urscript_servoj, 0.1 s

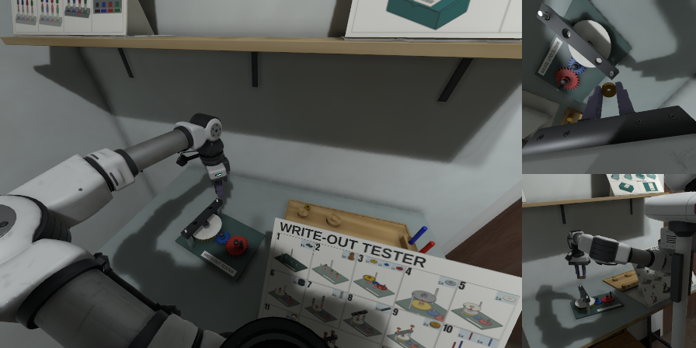R joints -83 111 87 104 69 87 -146, 661 231 1054, 0 0 -100, 82 58 0, 24. Torso joints 670. Base. Camera 254 15 1474, 77 14 -62, 17 -98 0
servoj([-1.4561, 1.9333, 1.5218, 1.8202, 1.2041, 1.5272, -2.5502])
rq_move(198)
set_torso([0.670])
set_base([0.000, 0.000, 0.0000])

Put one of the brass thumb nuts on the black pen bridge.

servoj([-1.4660, 1.9556, 1.5362, 1.7965, 1.1920, 1.5218, -2.6608])
rq_move(254)
set_base([0.000, 0.000, 0.0001])
